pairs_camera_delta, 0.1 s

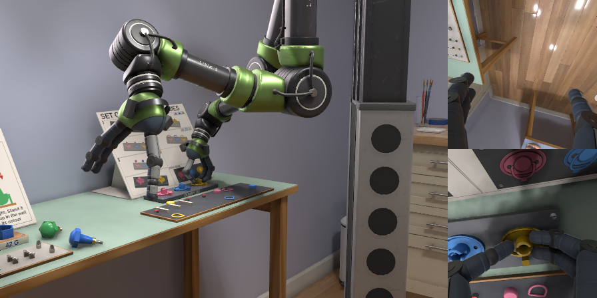R -86 115 1941, 0 99 16, 64 -12 76, 19, tips 0 -19 130, 12 17 131, -12 18 131. L -176 49 991, -33 94 2, 79 28 -54, 126, tips 0 75 145, 12 -74 147, -12 -74 147. Base. Camera 1264, 0 -99 -16

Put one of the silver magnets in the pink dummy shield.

R: position x=+0 y=-1 z=-1 grip=+2 thumb thumb_x=+0 thumb_y=-1 thumb_z=+0 index index_x=+0 index_y=+1 index_z=+0 middle middle_x=+0 middle_y=+1 middle_z=+0 | L: position x=+0 y=+0 z=+0
